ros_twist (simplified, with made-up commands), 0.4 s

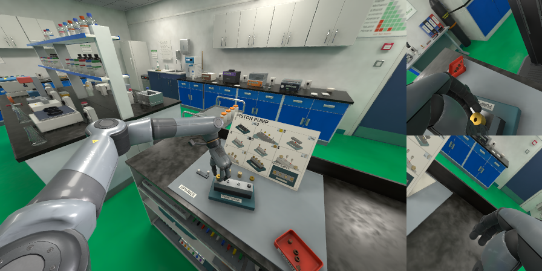R 489 -414 221, 0 1 -100, 97 -22 0, 56, tips 17 11 124, 27 83 125, 6 83 124, -16 83 121. L 551 144 113, 1 -1 -100, 51 86 0, 20, tips 19 -28 124, 25 -65 125, 6 -64 124, -14 -43 56. Base. Camera 132 36 584, 78 34 -52, 40 -92 0

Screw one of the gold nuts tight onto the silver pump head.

right_twist: {linear: {x: 0.000, y: 0.000, z: 0.000}, angular: {x: 0.00, y: 0.00, z: 0.00}}
right_gripper: {position: 0.056}
right_thumb: {thumb_x: 0.000, thumb_y: 0.000, thumb_z: 0.000}
right_index: {index_x: 0.000, index_y: 0.000, index_z: 0.000}
right_middle: {middle_x: 0.000, middle_y: 0.000, middle_z: 0.000}
right_ring: {ring_x: 0.000, ring_y: 0.000, ring_z: 0.000}
left_twist: {linear: {x: -0.004, y: -0.001, z: 0.001}, angular: {x: 0.08, y: -0.01, z: 0.54}}
left_gripper: {position: 0.028}
left_thumb: {thumb_x: -0.005, thumb_y: 0.007, thumb_z: 0.000}
left_index: {index_x: 0.000, index_y: -0.010, index_z: 0.000}
left_middle: {middle_x: 0.000, middle_y: -0.006, middle_z: 0.001}
left_ring: {ring_x: 0.000, ring_y: 0.008, ring_z: 0.023}
cmd_vel: {linear: {x: 0.000, y: 0.000}, angular: {z: 0.000}}
